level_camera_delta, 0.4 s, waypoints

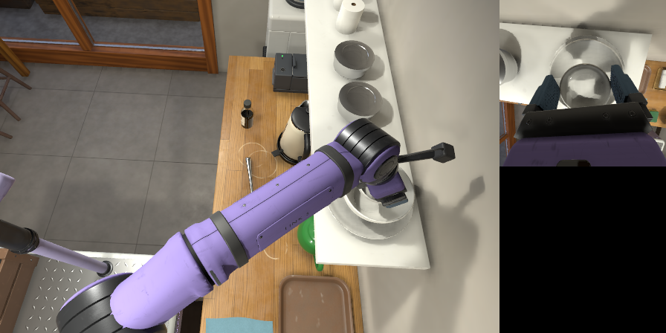R 281 548 242, 55 83 12, 21 0 -98, 84. Camera 1116, 2 90 44, 100 -2 0

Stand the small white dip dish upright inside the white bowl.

R511548503500500500496
